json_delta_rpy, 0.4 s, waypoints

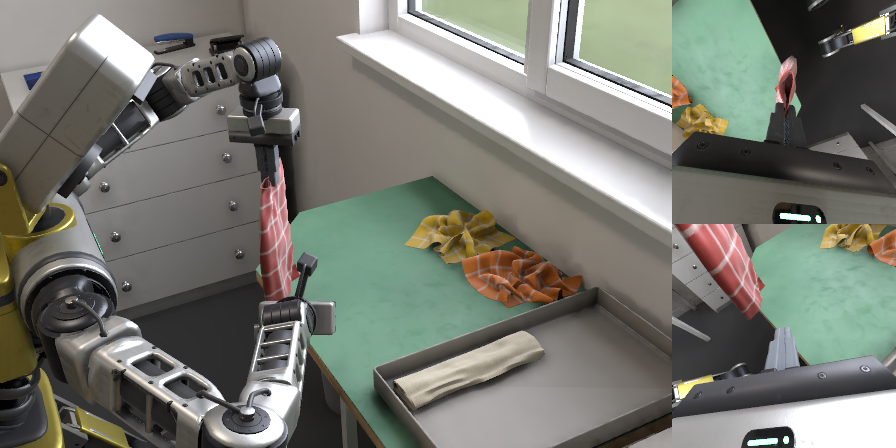R 398 -103 104, 43 73 -53, 86 -51 0, 0. L 419 71 267, 1 0 -100, -76 65 0, 4. Base. Camera 20 -1078 875, 35 79 -50, 90 -44 -5

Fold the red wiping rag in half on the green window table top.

{"right": {"position": {"x": 0.0, "y": -0.1, "z": 0.4}}, "left": {"position": {"x": -12.1, "y": -4.2, "z": 0.9}, "rotation": {"roll": 0.1, "pitch": 0.0, "yaw": -16.3}, "grip": 0.05}, "base": {"forward": 0.2, "left": 0.0, "turn_left": 0.0}}
